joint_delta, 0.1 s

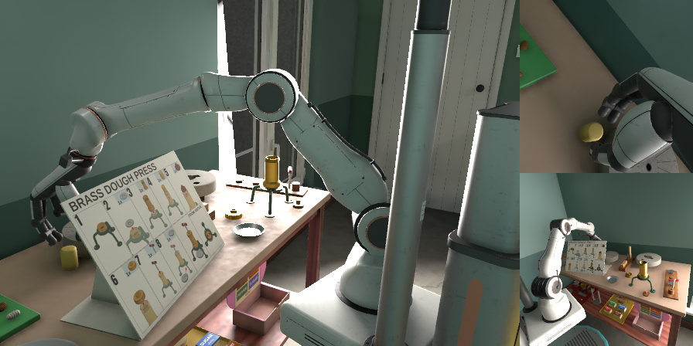R joints -35 37 70 -14 53 -15, 653 442 91, -13 -9 -99, 80 57 -16, 48, tips 22 32 177, 33 101 178, 9 101 178, -14 57 94, -30 55 85. Torso joints 360. Base. Camera -324 776 548, 66 -68 -30, -71 -70 2

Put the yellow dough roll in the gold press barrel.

R499510519510466511501t500500500m500500500r500500500l500500500 B500500500
